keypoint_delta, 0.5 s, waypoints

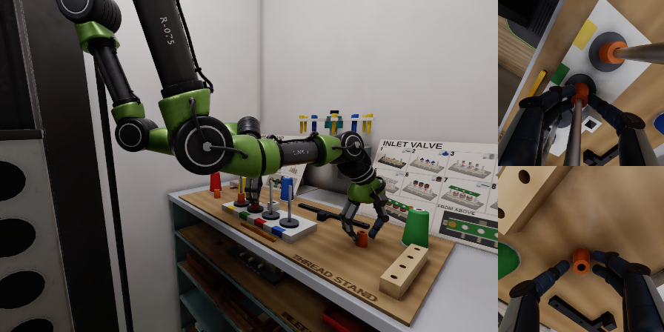R 296 284 561, 0 100 0, -100 0 -5, 32, tips 0 -26 145, 12 24 147, -12 24 146. L 20 251 759, -1 100 -3, 34 4 94, 15, tips 0 16 145, 12 -16 147, -12 -16 146. Base. Camera 327, 0 18 98, 100 1 0

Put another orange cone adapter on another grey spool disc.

R500502501488500499510500501t500507500i500492500m500495500 L500499500501500503498500495t500502500i500498500m500498500 B500500501
